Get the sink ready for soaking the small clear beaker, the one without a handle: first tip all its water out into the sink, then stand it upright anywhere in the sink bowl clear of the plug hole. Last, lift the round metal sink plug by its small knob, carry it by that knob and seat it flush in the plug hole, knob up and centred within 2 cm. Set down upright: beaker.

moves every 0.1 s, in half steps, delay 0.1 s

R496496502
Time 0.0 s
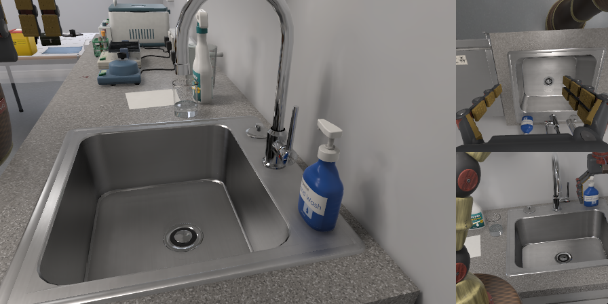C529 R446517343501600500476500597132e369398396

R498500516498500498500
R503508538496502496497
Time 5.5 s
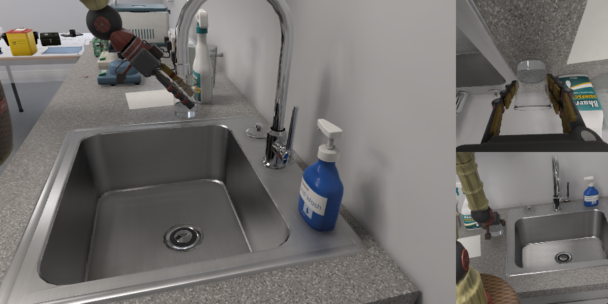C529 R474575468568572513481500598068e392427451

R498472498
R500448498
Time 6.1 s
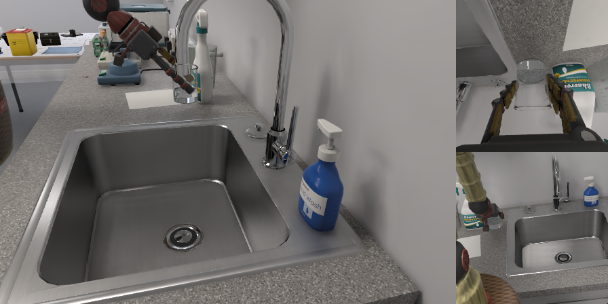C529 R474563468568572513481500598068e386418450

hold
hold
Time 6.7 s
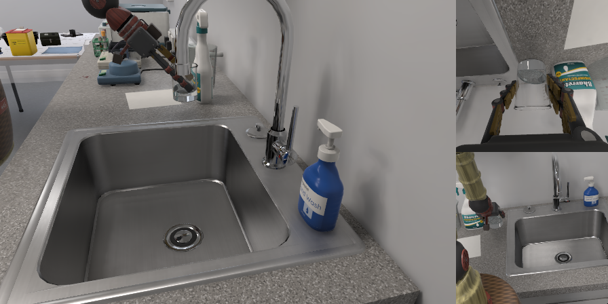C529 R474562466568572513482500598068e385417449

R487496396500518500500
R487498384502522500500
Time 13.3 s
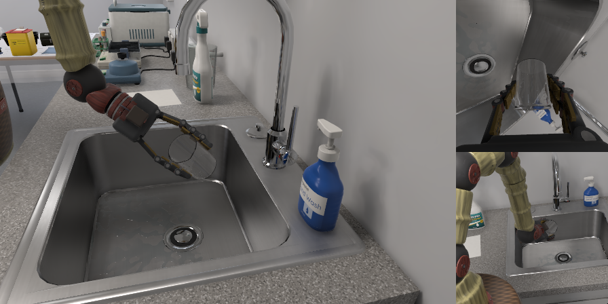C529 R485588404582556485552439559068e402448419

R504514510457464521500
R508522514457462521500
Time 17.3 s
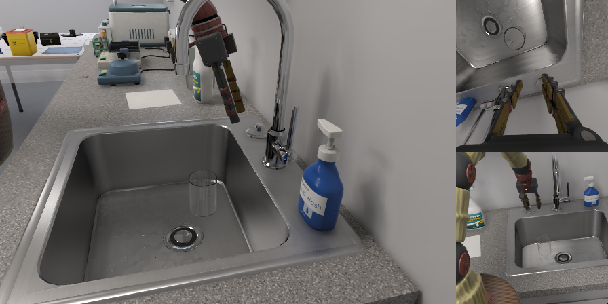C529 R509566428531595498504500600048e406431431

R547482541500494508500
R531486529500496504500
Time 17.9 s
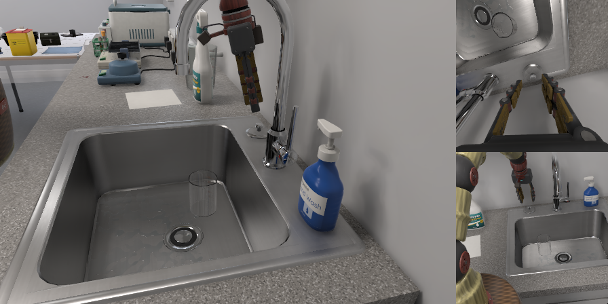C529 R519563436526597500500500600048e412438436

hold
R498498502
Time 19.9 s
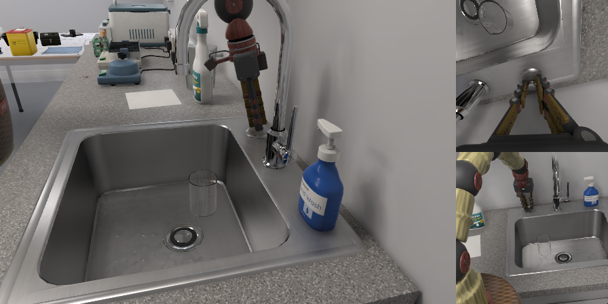C529 R522578436526597500500500600020e417451436

R496492500
R494476500
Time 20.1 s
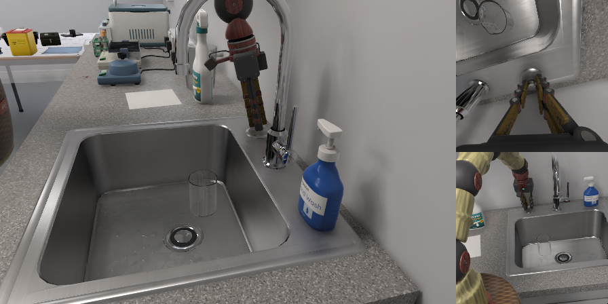C529 R522578436526597500500500600019e417451436

R492460500
R490446502
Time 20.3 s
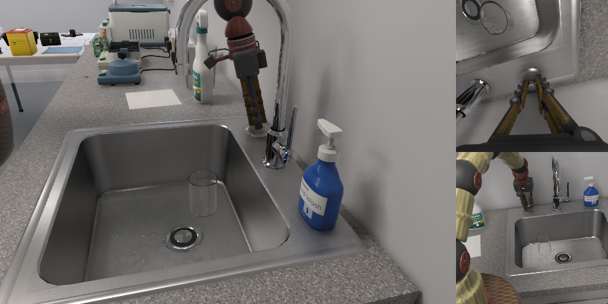C529 R522577436526597500500500600019e416450436

R486450502
R492464502
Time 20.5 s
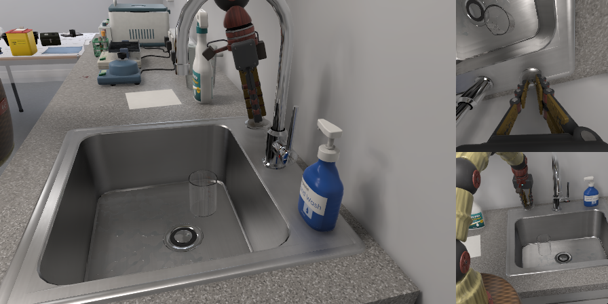C529 R521570436526597500500500600019e415446436

hold
hold
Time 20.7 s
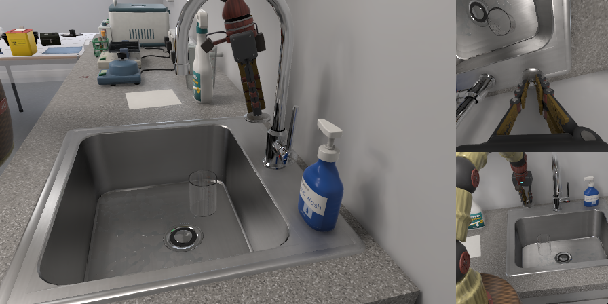C529 R520567436526597500500500600019e414442436

hold
hold
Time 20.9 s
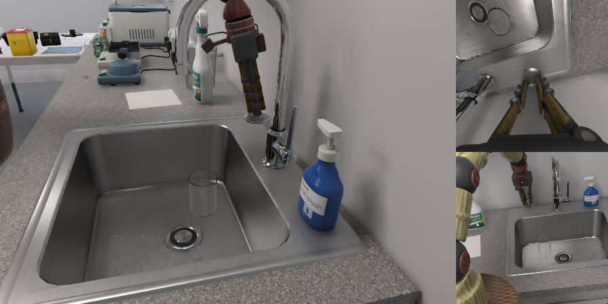C529 R520568436526597500500500600019e414443436

R472494491
R446496483500502500500
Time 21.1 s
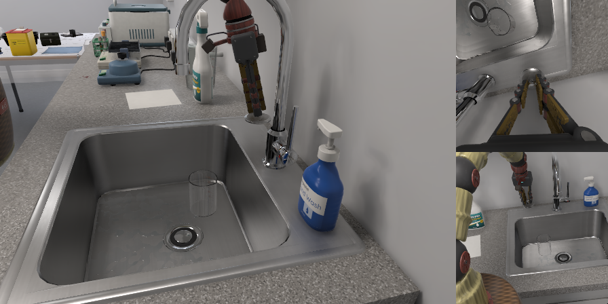C529 R520568436526597500500500600019e414443436

R421496474500504500500
R409496470500506500500
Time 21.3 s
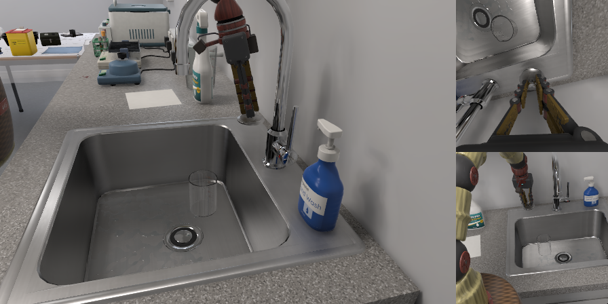C529 R514568434526597500501500600019e412439435

R399498465500506500500
R393500463500506502500
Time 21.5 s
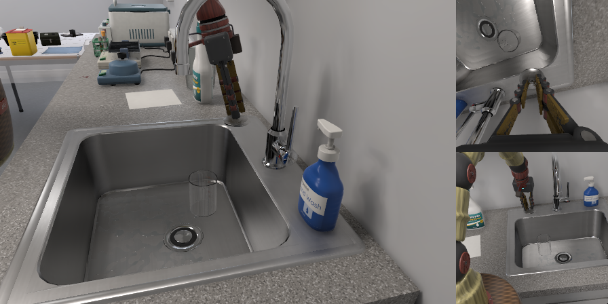C529 R507568432526596499502500600019e408433434

R393502461500506502500
R395506457500508502500
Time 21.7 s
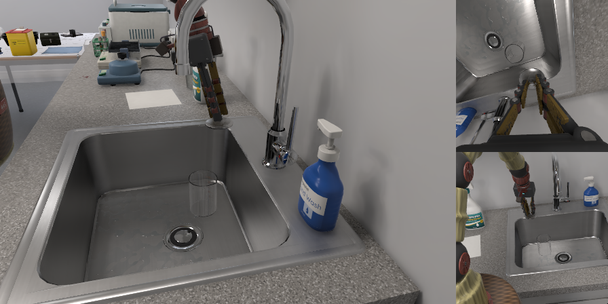C529 R494568427527596499505500600019e403427432

R401516447500510502500
R412528438500512502500
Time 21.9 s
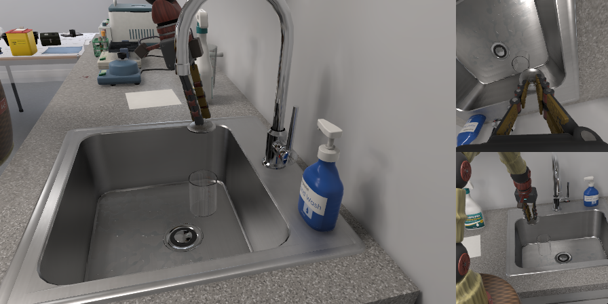C529 R483569422526596498508500600019e399423430

R434544426500514502500
R456558419500516502500
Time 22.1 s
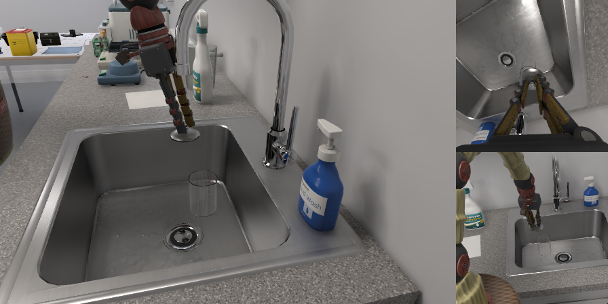C529 R475573416526597497512500599019e396421426

R480568417498516502500
R498572418498514500500
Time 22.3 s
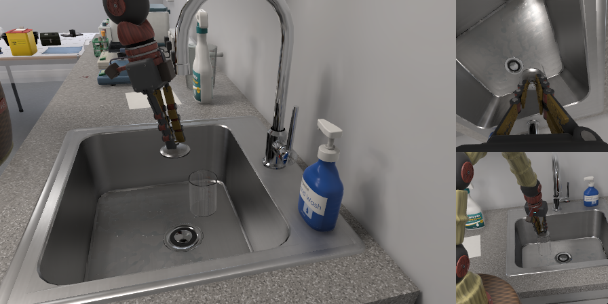C529 R472580407525597496518499598019e397424422

R508574422498514498500
R512578428498512498500
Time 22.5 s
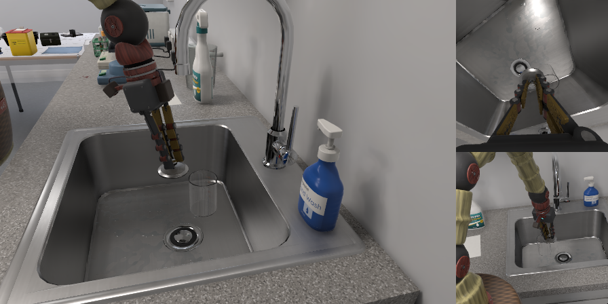C529 R472588399524597495523500597019e400430417

R514586440498510498500
R515592456e541596469
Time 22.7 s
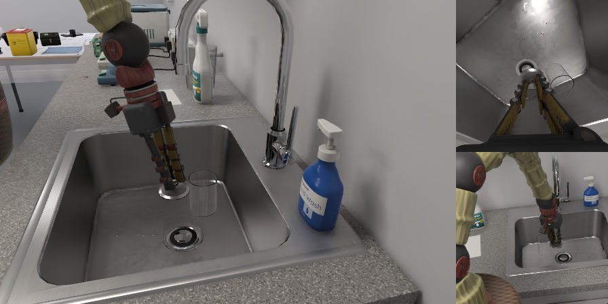C529 R474596392524597493527500596019e403438412

R515590474500504498500e539592477
R514578490
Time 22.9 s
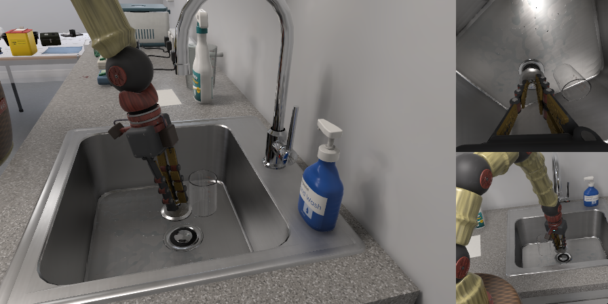C529 R475606387524597493528500596019e406447408

R510560498
R506538502
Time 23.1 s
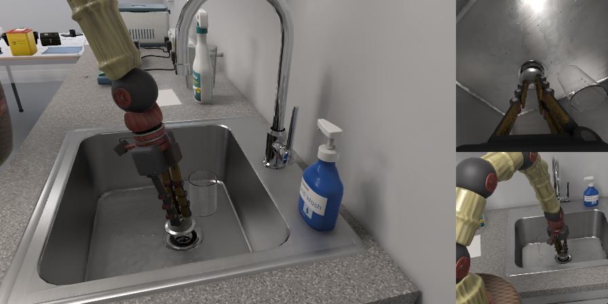C529 R477615386524597493529500596019e409455407

R502516504
hold
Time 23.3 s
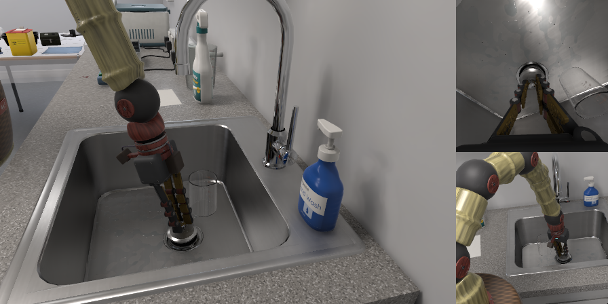C529 R478618387525597493529500596019e410459406

R498496502
hold
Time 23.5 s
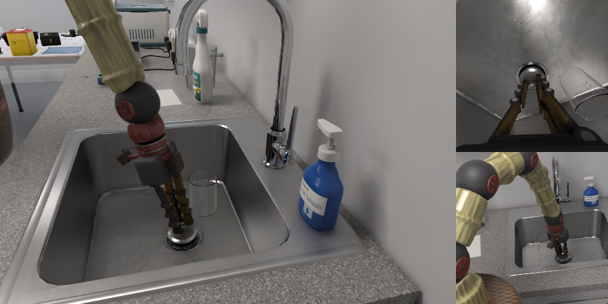C529 R478618387525597493529500596019e411460406

hold
R498498500
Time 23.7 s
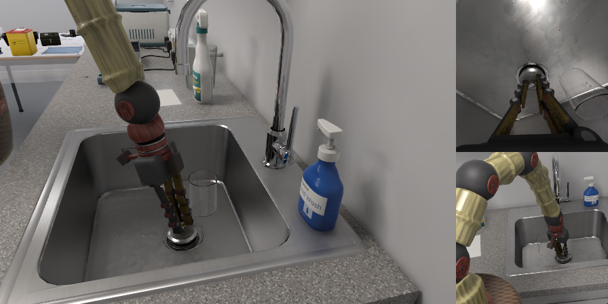C529 R477619387525597493529500596019e411460406

R498504502
R498508502
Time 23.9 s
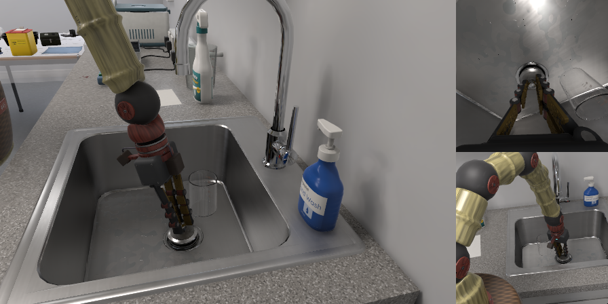C529 R478619387525597493529500596019e411460406

R498508502
R498506500
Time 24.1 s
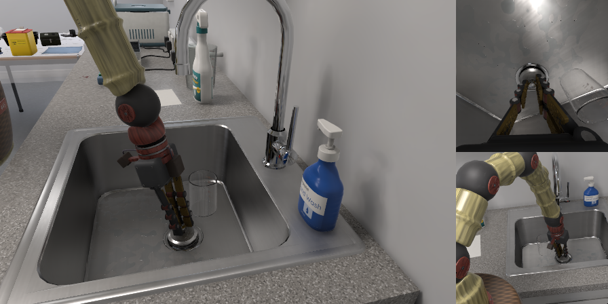C529 R478620387525597493529500596019e411461406

R498508500
R496510500
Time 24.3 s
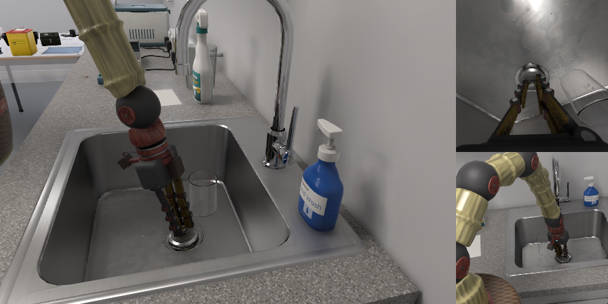C529 R478621387525597493529500596019e411462406

R496514502
R496518502
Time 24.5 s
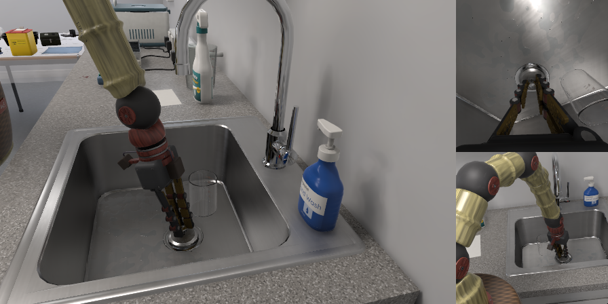C529 R478621387525597493529500596019e411463406

R496522502
R494524502
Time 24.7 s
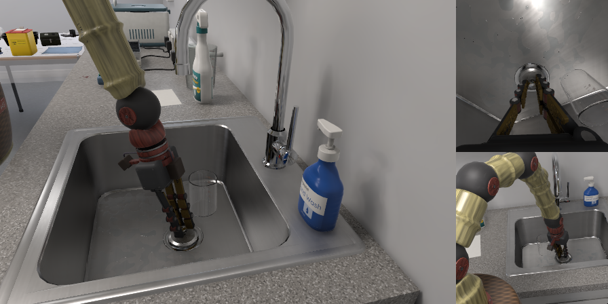C529 R478622387526596492529500596019e412463406

R494528502
R492532502
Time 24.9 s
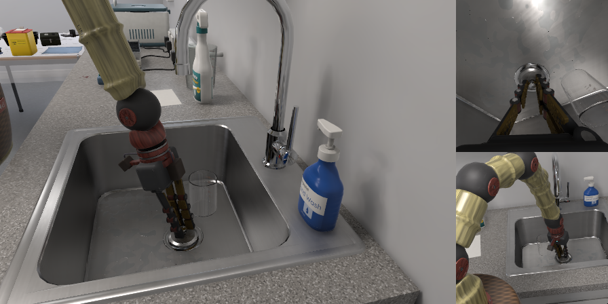C529 R478622387526596492529500596019e412464406

R500498500500500500500
hold
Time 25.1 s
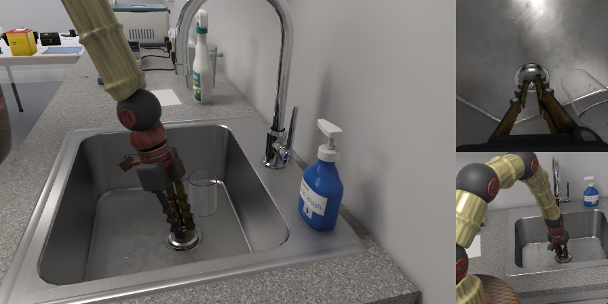C529 R478622387525596493529500596018e412465406

hold
hold
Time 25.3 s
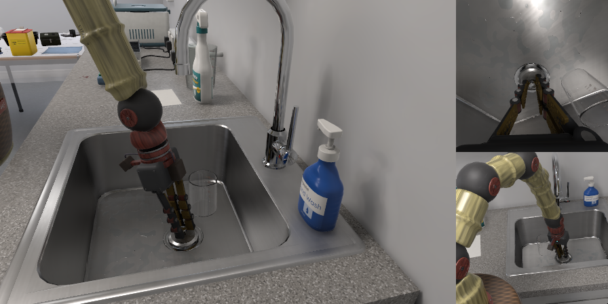C529 R478622387525597493529500596018e412464406

hold
hold
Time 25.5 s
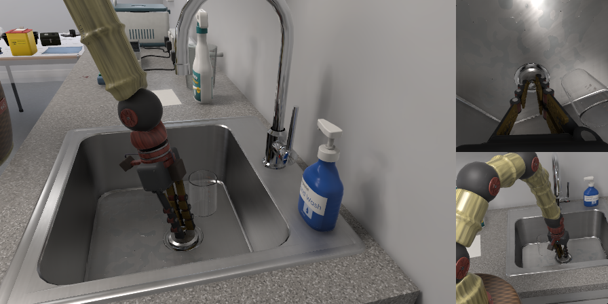C529 R478622387525597493529500596018e412464406

R498496500500500500500
hold
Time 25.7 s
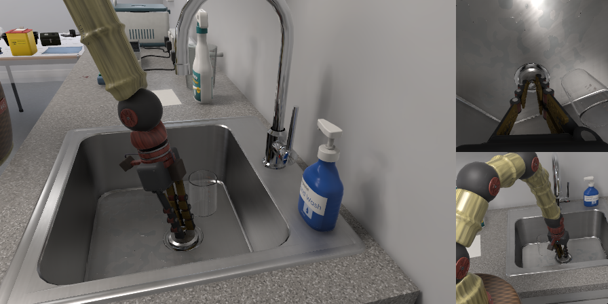C529 R478622387525597493529500596018e412464406

hold
hold
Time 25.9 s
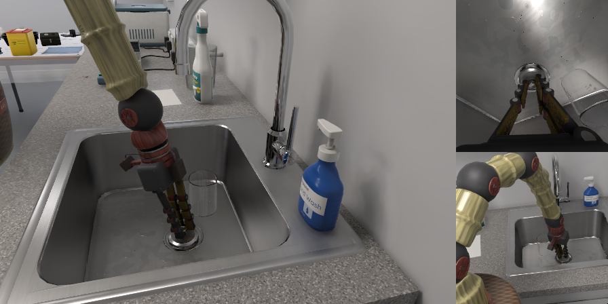C529 R478622387524597493529500596018e412464406

hold
hold
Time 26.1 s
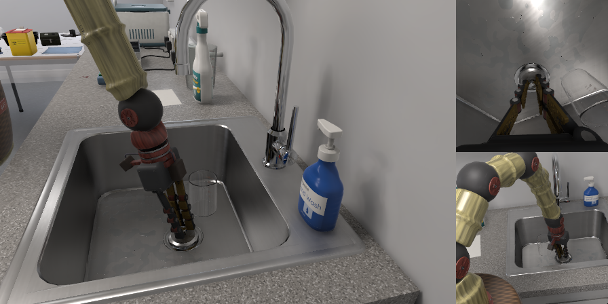C529 R478622387524597493529500596018e412464406

hold
hold
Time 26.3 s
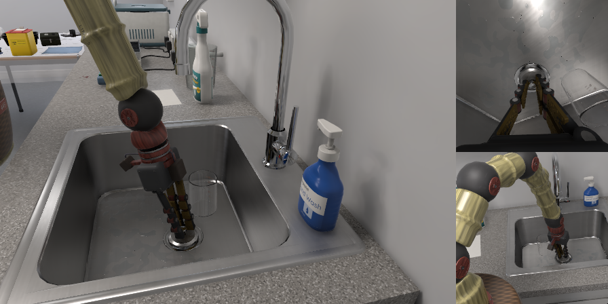C529 R478622387524597493529500596018e412464406

R498496500500500500532
hold
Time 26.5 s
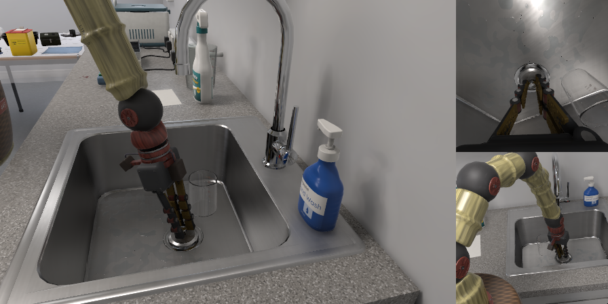C529 R478622387524597493529500596018e412464406

hold
hold
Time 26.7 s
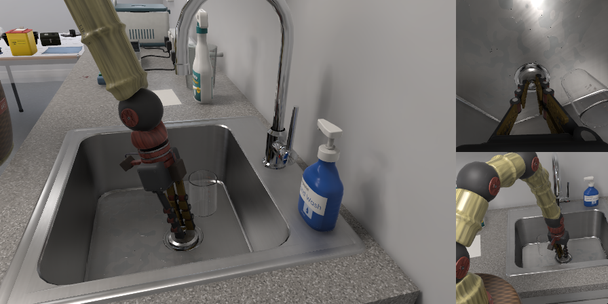C529 R478622387524597493529500596018e412464406

hold
R496496502
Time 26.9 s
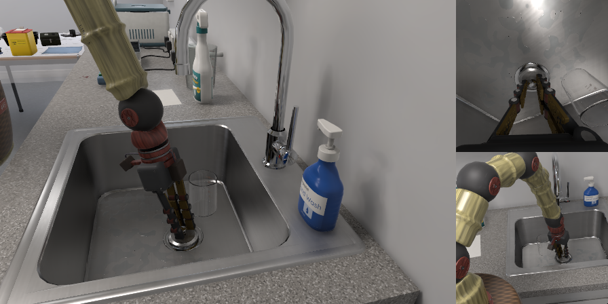C529 R479622386524597493529500596025e412464406

hold
hold
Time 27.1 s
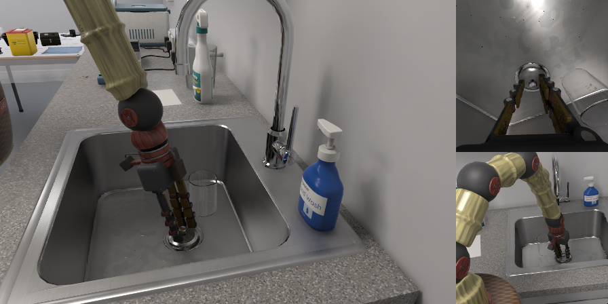C529 R478622386524597493529500596041e412464406

hold
hold
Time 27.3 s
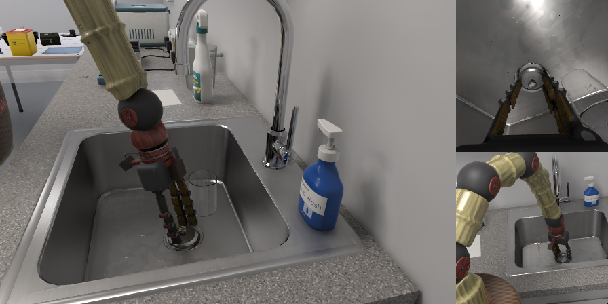C529 R478622386524597493529500596050e412464406

hold
R496484502500500498500
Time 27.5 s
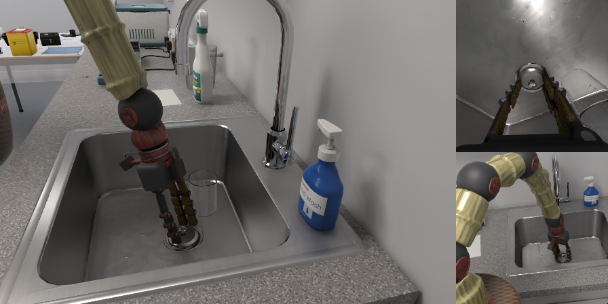C529 R478622387524597493529500596050e412463406

R492464504500500498503
R484438506498500498500
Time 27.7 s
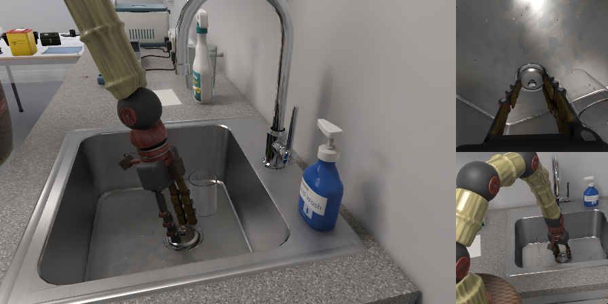C529 R478621387525597493529500596051e411463406

R476418507498500498511
R468404509
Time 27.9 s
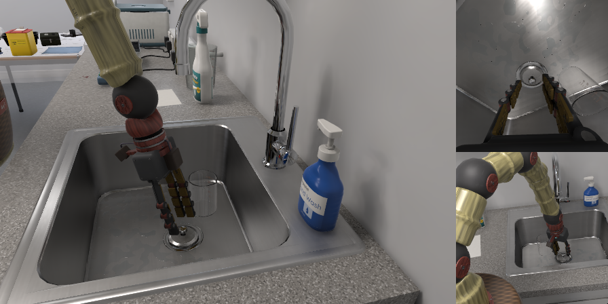C529 R476614387526596492529500596051e410457407

R464396511500500496518
R458394513500500496500
